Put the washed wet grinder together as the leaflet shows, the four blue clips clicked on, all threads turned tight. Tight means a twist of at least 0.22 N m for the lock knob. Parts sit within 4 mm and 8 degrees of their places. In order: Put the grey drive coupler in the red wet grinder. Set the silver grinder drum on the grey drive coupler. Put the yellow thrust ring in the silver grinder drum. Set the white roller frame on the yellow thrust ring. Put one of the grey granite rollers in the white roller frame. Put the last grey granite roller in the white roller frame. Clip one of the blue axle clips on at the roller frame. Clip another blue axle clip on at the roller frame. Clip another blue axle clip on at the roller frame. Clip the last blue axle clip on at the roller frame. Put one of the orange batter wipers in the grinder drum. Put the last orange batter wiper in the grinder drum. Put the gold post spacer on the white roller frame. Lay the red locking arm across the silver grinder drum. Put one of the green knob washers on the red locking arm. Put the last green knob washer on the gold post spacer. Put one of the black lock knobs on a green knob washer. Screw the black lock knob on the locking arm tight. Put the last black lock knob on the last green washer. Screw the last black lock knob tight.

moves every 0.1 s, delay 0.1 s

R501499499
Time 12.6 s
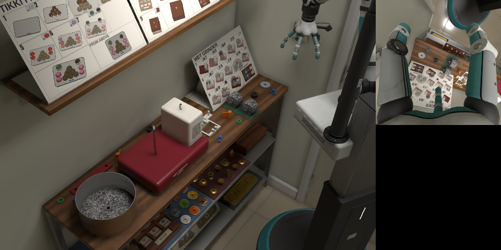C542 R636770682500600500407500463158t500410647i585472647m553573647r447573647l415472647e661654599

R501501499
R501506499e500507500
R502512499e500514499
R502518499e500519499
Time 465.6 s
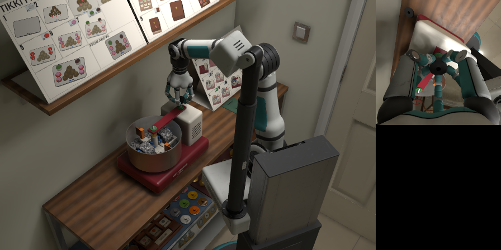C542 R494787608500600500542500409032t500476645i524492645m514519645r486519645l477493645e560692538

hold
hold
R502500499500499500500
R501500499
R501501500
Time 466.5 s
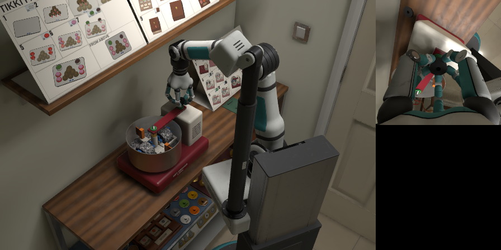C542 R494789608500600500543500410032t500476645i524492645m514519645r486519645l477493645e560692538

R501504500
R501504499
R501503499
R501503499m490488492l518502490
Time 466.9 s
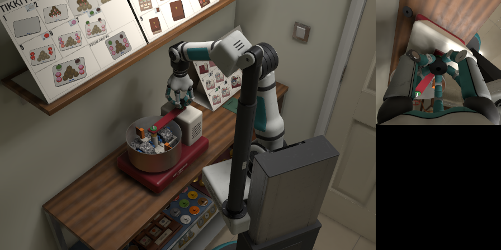C542 R494791608500600500543500410032t500476645i524492645m514519645r486519645l477493645e559692539

R501503499
R501502499
R501502499
R501499500
R501499499
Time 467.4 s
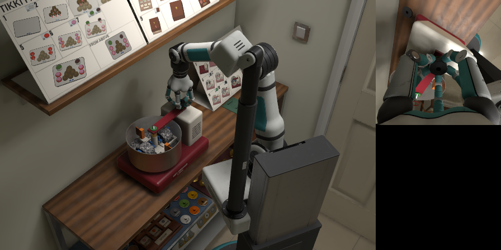C542 R494792608500600500543500410032t500476645i524492645m514519645r486520645l477492645e559692539

hold
hold
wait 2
R501499499500501500500
R501500499500506500500
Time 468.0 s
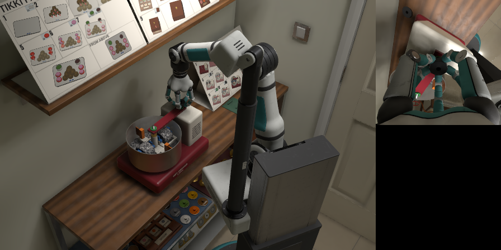C542 R494792608500600500542500409032t500476645i524492645m514519645r486520645l477492645e559692539

R501500499500512501500
R501500499500521501500
R501501499500530500500
R501501499500540500500
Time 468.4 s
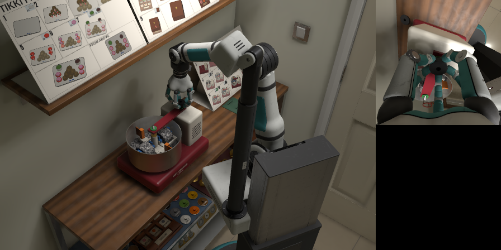C542 R494792608500600500519500402032t500476645i524492645m514519645r486520645l477493645e559692539

R501501499500548500500
R501501499500552501500
R501501499500552501500
R501500499500552500500t500513493m489489493r510487492l518501491
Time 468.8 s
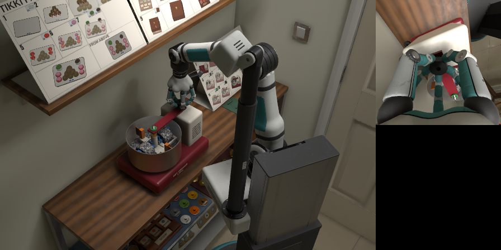C542 R494792608500600501450501413032t500476645i524491645m514519645r486519645l477492645e559692539

R501500499500553500500
R501500499500553501500
R502500499500552501500
R501500499500552500500
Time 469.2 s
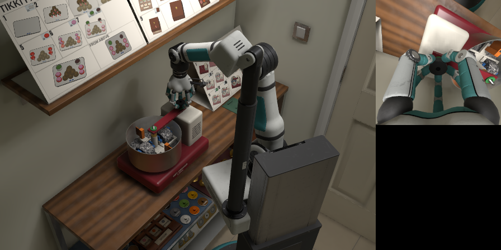C542 R494792608500600500403500474032t500476645i524492645m514519645r486519645l477492645e559692539

R501500499500552500500
R501500499501552500500
R501500498501552500500
R501500498500552500500
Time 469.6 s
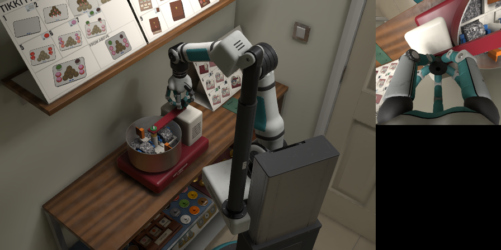C542 R494792608501600500414501551032t500476645i524492645m513519645r485519645l477492645e559692539

R501500499500552500500
R501500499500552500500i484505492m491488493r513487491l519503490
R501500498501551500500
R501500498501551500500
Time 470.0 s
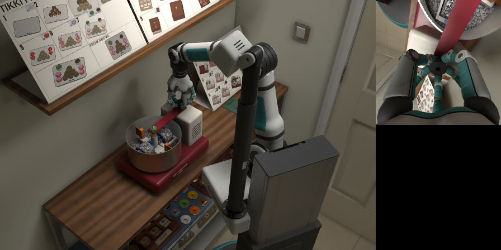C542 R494792608501600500466501594032t500476645i524492645m513519645r485519645l477492645e558692539

R501500498500552500500
R501500499500552500500
R501500499500552500500
R501500498500552500500
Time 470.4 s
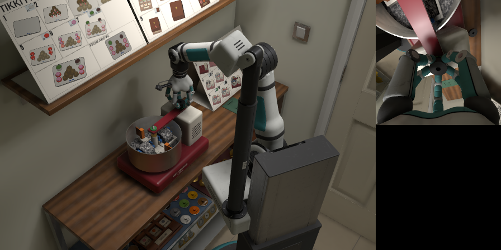C542 R494792608501600500542500591032t500476645i524492645m514519645r485520645l477492645e558692539

R501500498500552500500
R501500498500552500500
R501500499500552500500
R501500499500552500500
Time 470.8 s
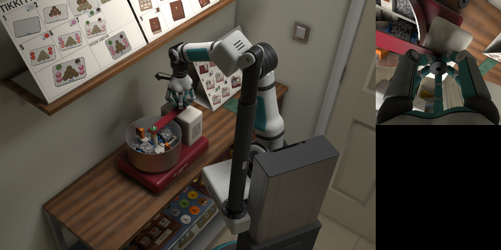C542 R494793608501600499597499524032t500476645i524492645m514519645r486520645l477493645e559692539

R501500499500552500500
R501500499500551500500t500512494i483504491
R501499499500536500500
R501499499500515500500
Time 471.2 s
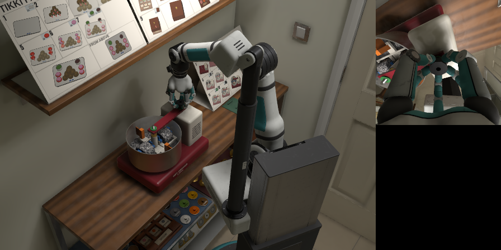C542 R494793608501600499591499457032t500476645i524492645m514519645r486520645l477493645e559692539

hold
hold
R501500499t500508496i488503495m493492495r508491495l513501494
R501500499500499501500t500502499i497501499m498498499r502498499l503500499
Rt500499500i501500500m500501500r500501500l499500500
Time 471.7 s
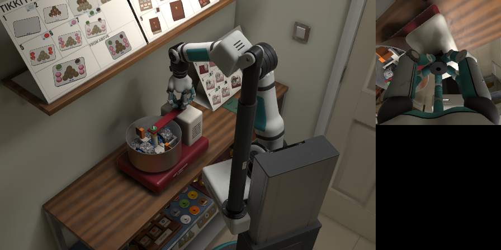C542 R494793608501600500584499446032t500476645i524492645m515519645r486520645l477493645e558692539

R501500499500498500500
R501501499500495500500t500499500m500501500r500501500l499500500
R501501499500489500500i500499500r499501500l499499500
R502500499500473500500t500497500i502499500m501501500r498502500l498499500
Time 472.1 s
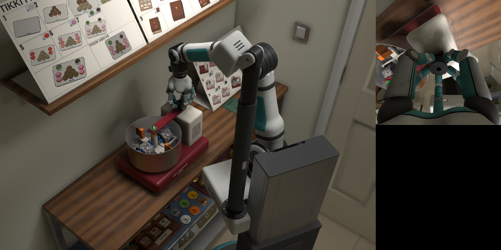C542 R494793608501600500586499449036t500474645i526492646m515521646r485521646l475492645e559692539

R502499499500457500500l498499500
R502499500500450501500m502501500
R501499500499449501500i500500499m502500499
R501499499499449500500t500501500i499500500m501500499
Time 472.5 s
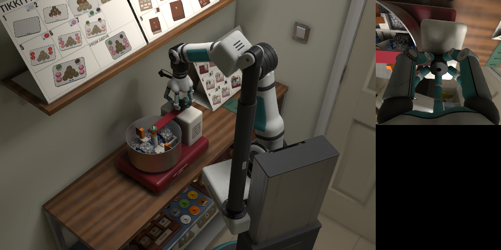C542 R494793608500600500599500513041t500471645i528491646m517523646r483523646l473491645e559692539

R501499499500449500500t500499500i501500500m501502500r499502500l498499500
R502499500500449500500t500498501i502500501m501503501l497499501
R502499500500449500500m501502501r499502501
R501499500500449500500t500498501r499501501
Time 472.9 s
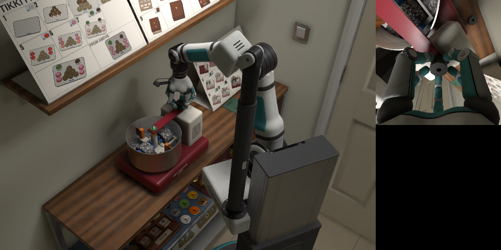C542 R494793608501600500562500579044t500470646i529491646m518525646r483525646l471491646e558692539

R501499499499450500500i501499501
R502499499499450500500l499500500
R502499500500449501500t500499500
R501499500500449501500
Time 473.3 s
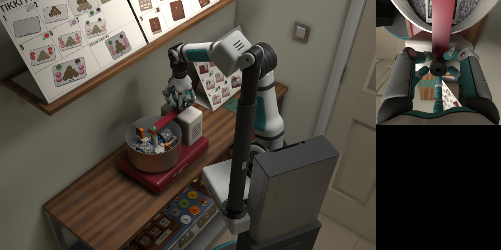C542 R494793608501600500489501599046t500469646i530490647m518525646r482525647l470490646e558692540

R501499499500449500500
R501499499500449500500
R502499499500449500500
R502499499500449500500
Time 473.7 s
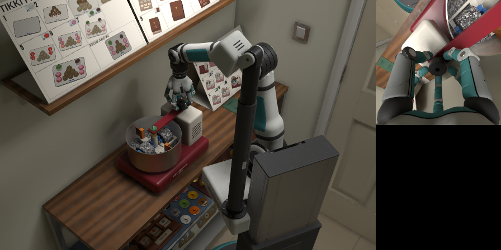C542 R494793608501600500422500563047t500468646i530490647m518525646r482525647l470490646e559692539

R502499499500450500500
R501499499499450500500
R501499500499449500500
R501499500500449500500
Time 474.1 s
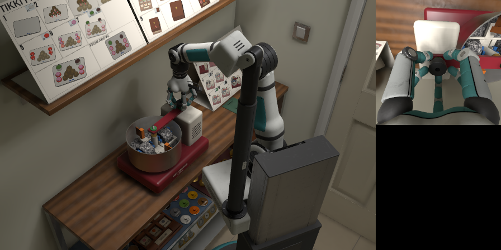C542 R494793608501600500400501491047t500468646i530490647m518525646r482525647l470490646e559692539

R502499499500449500500
R502499499500449500500
R502499499500449501500
R501499499500449501500
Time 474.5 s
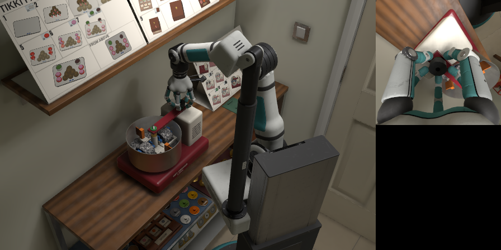C542 R494793608501600500436500424047t500468646i530490647m518525646r482525647l470490646e559692539

R501499500500450500500
R501499500500450500500
R502499499500449500500
R502499499500449500500
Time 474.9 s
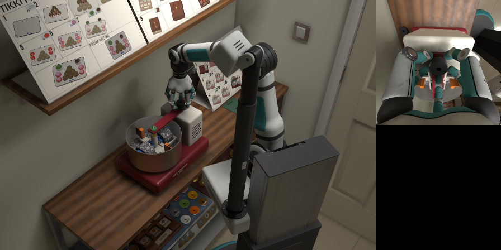C542 R494793608500600500507500400047t500468646i530490647m518525646r482525647l470490646e559692539

R501499499500463500500
R501499500500483500500
hold
hold
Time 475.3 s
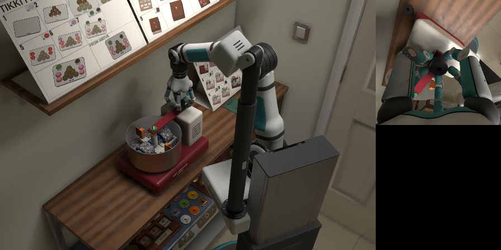C542 R494793608501600500549500413047t500468646i530490647m518525646r482525647l470490646e558692539

R502499499i499501500
R502499499500502501500t500503501i496502500m498498501r502497500l503501501
R501499499500503501500t500504501i495502500m498497501r503496500l504501501
R501499499500503500500t500505500i495502500m497496500r503496500l504501500
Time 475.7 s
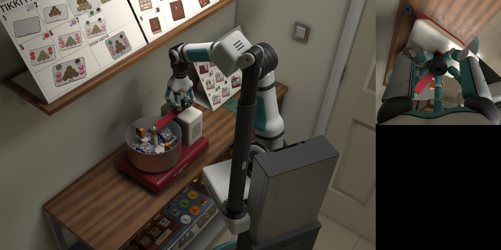C542 R494793608500600500548500412046t500469646i529491647m518525646r482525647l470491646e559692539

R501499499500507500500t500506500i495502500m497495500r503496500l506502500
R502499499500524500500t500504498i495502498m497496498r503496498l505502498
R502499499500542500500t500507497i490503495m494492496r505492496l509503496
R502500499500550500500t500509495i487505493m492490494r507490494l511503494
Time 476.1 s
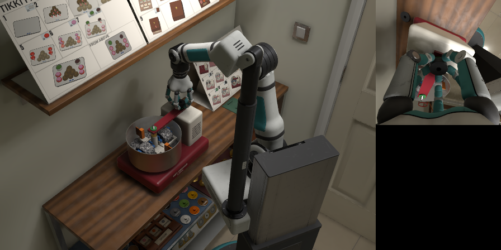C542 R494793608500600500523500403036t500474647i524491647m515520646r485521647l476493646e559692539

R501499499500551500500t500510495i486506492m492489493r508488493l512504493
R501498499500551500500t500512494i483508491m490487492r510486491l515504492
R501498499501551500500t500514493i481509489m489486490r511484489l517505490
R501498499501552500500r511484490l517505491
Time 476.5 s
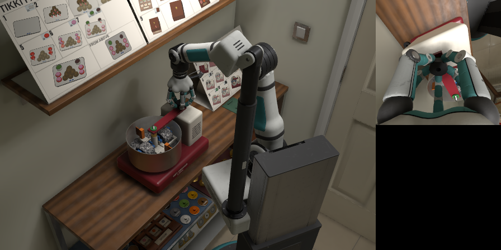C542 R494793608500600500448500414033t500475646i523491646m514519646r486520646l477493645e559692539

R501498499500552500500m490486491
R501498499500551500500
R502498499500551500500
R502498498500551500500
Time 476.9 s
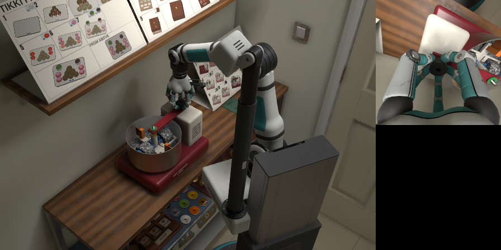C542 R494793608501600500403501476033t500475646i523491646m514519645r486520645l477493645e558692539

R501498498500551500500
R501498498501551500500
R501498498501552500500
R501497498500552500500i483509490
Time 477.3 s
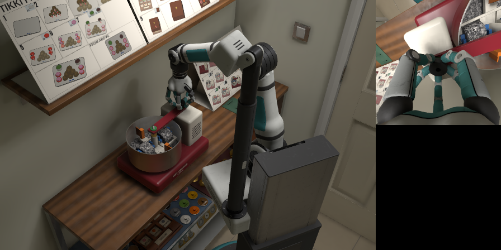C542 R494793608501600501414501551033t500475646i523492646m513519645r485520646l477493645e558692539

R501497499500551500500
R501498499500551500500
R501497499500551501500
R501497499500551501500
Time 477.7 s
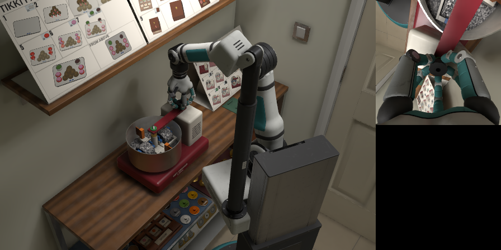C542 R494793608501600500475501597033t500475646i523492646m513520645r485520646l477493645e558692540

R501497498501551500500
R501497498501552500500m492485491r511483489
R501497499500552500500
R501497499500551500500
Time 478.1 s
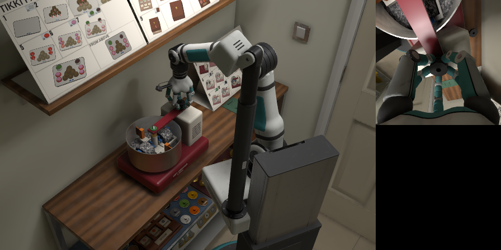C542 R494793608501600500551500586033t500476646i523492646m514520645r485521646l477494645e558692539

R501497499500551500500
R501497499501551500500
R501497499501551500500
R501497499501551501500i483509490m491484491l517503491
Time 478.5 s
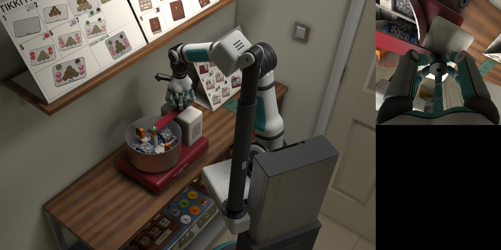C542 R494793608501600499594499535033t500476646i523492646m514520645r485520646l478494645e558692540

R501497499500552501500
R501497499500552500500
R501497499500538500500
R501497499500516500500
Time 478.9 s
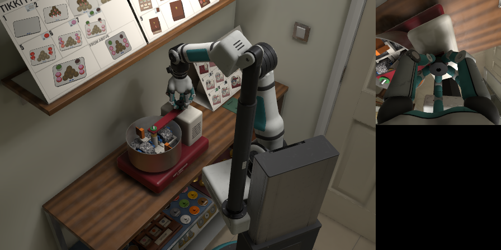C542 R494794608501600499591499458033t500475646i523492646m514520645r486520646l478493645e558692540

R501497499500504500500
hold
Rt500512494m491485491r510484490l516503492
R501497499500499500500t500506498i492505496m495493497r505492496l508502497
Rt500499500i499500500m500500501r500499500l501500500
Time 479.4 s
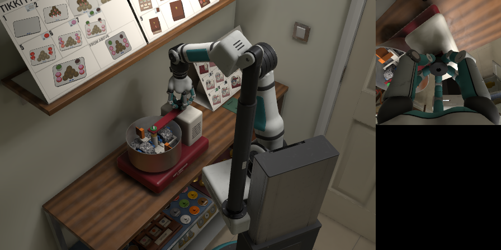C542 R494794608501600499583499445033t500475646i523492646m514520645r486520646l478493645e558692540

R501498499500498500500i501500500m501500500r500501500l499500500
Rm500500499
R501499499500497501500t500500499i500500499m500500499r500500499l499500499
R502499499500493501500t500499499i501500499m501501499r499501499l499499499
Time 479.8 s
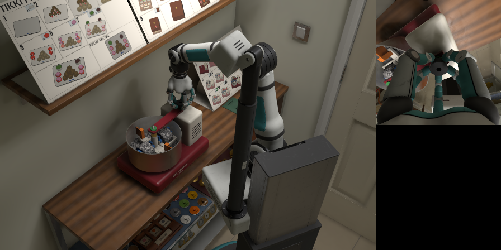C542 R494793608501600499584499446037t500473646i525491647m515521646r485522646l476493646e558692540

R502499499500480500500t500496500i503499500m502502500r497503500l496499500
R501499500500463500500t500496500i503499499m502502499l497499500
R501499500500452500500t500498500i502499500m501502500r499502500
R502499500500449500500
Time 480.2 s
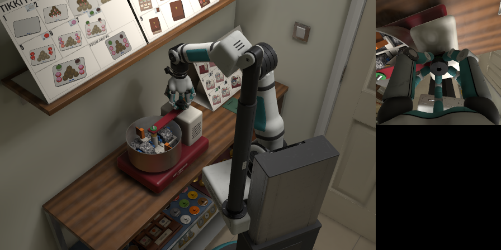C542 R494793608500600500597499476043t500470646i528491646m517524646r483524646l474492645e558692539

R502499499499449500500i501500500m501501500r499500500l498499500
R502499499499449500500t500499501i501500501m501501501r499501501l497499501
R501499500500449501500l497499501
R501499500500449501500i501500501m501501501l498499501
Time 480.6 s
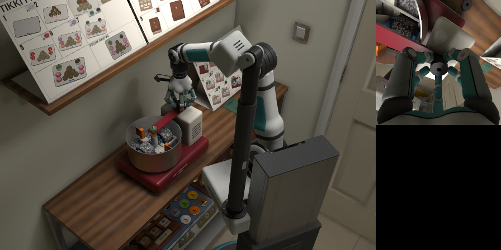C542 R494793608501600499586499551045t500469646i529491646m518525646r482525646l472491645e558692540

R502499499500449500500r499500500
R502499499500450500500
R501499499499450500500
R501499499499449500500
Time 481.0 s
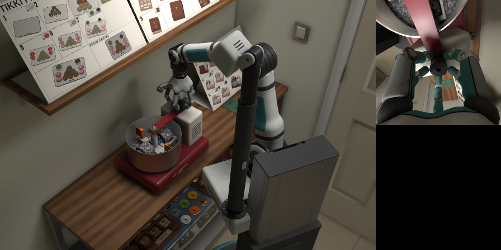C542 R494793608501600500535500594047t500468647i530490647m518525647r481525647l470491646e558692539

R501499500500449500500
R502499500500449500500
R502499499499449500500
R502499499499449500500
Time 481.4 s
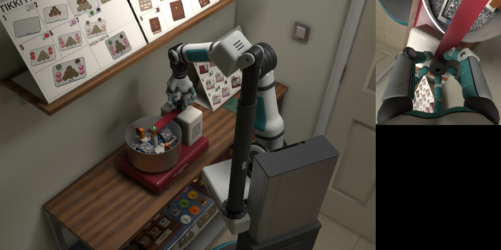C542 R494793608501600500451501587047t500468647i530490647m518525647r481525646l470490646e558692540

R501499500500449501500
R501499500500449501500
R502499499500449500500
R502499499500449500500
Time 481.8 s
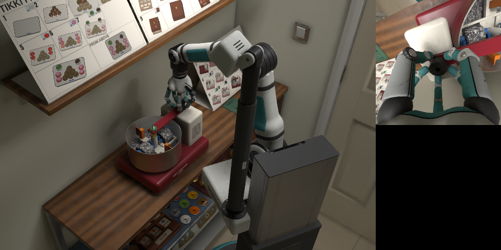C542 R494793608501600500404501527047t500468647i530490647m518525647r481525646l470490646e558692540

R501499499500449500500
R501499499500450500500
R501499499500450500500
R502499499499449500500
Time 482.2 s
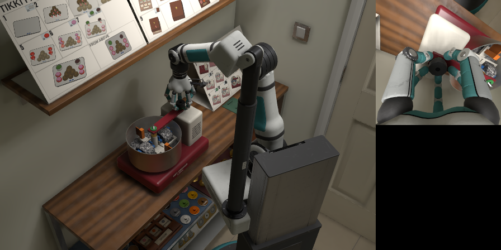C542 R494793608501600500412501452047t500468647i530490647m518525647r481525646l470490646e558692539

R502499500499449500500
R501499500500449501500
R501499499500449501500
R502499499500449500500
